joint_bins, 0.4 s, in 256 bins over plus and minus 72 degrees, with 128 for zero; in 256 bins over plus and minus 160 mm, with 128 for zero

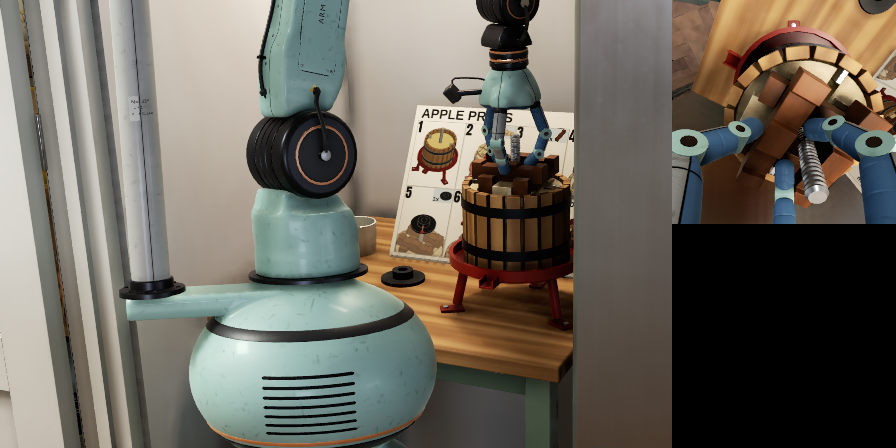R joints 59 4 121 11 49 -37, 188 -321 976, 1 -1 -100, 87 -49 1, 40, tips 0 -29 147, 24 14 146, -24 14 146. Torso joints 218. Base. Camera -1533 -68 1423, 95 2 -30, 0 -100 -6

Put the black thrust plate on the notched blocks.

128 127 127 128 129 128 81 128 125 128 131 130 128 126 129 128 128 128 128 128
